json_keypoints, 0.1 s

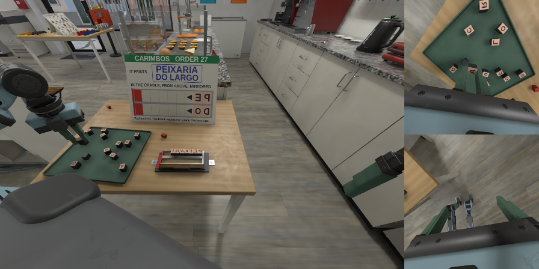R 400 -220 215, 0 0 -100, 0 -100 0, 110. L 329 557 93, 1 1 -100, 83 -56 0, 19. Base. Camera 211 33 439, 64 29 -71, 41 -91 0
{"right": {"points": [400.4, -219.3, 334.5, 400.1, -154.6, 214.4, 400.2, -284.6, 214.7]}, "left": {"points": [328.0, 555.2, 213.1, 345.1, 545.7, 93.1, 312.6, 567.4, 93.1]}, "base": [0.0, 0.0, 0.000]}

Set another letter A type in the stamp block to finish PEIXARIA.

{"right": {"points": [400.6, -219.4, 334.2, 400.3, -154.7, 214.1, 400.4, -284.7, 214.4]}, "left": {"points": [347.4, 504.1, 213.1, 357.0, 491.1, 93.0, 338.4, 518.5, 93.2]}}
